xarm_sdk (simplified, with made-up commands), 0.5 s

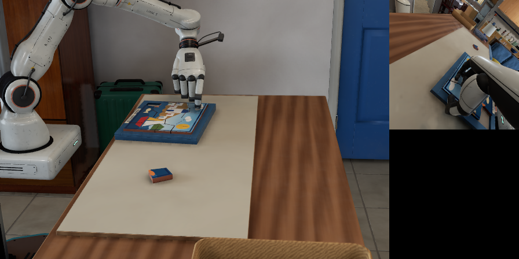R 610 205 43, 4 0 -100, 12 -99 1, 32, tips 22 29 158, 23 102 159, 9 63 98, -14 58 87, -31 57 78. Base. Camera 861 -1649 697, -13 92 -37, 99 13 -3
arm.set_servo_cartesian([609.6, 204.8, 42.8, 179.5, -2.1, 6.7])
arm.set_gripper_position(202)
arm.move_thumb(22.0, 28.8, 158.3)
arm.move_index(22.9, 102.2, 158.8)
arm.move_middle(8.9, 62.7, 98.2)
arm.move_ring(-13.9, 57.7, 86.9)
arm.move_little(-31.1, 57.1, 77.9)
base.move(0.0, 0.0, 0.0)

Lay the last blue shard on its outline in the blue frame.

arm.set_servo_cartesian([608.2, 200.0, 55.9, 179.5, -2.0, 4.2])
arm.set_gripper_position(200)
arm.move_thumb(21.3, 28.4, 158.5)
arm.move_index(22.0, 102.8, 159.2)
arm.move_middle(8.9, 61.7, 105.2)
arm.move_ring(-13.9, 57.5, 92.5)
arm.move_little(-30.9, 56.8, 82.9)
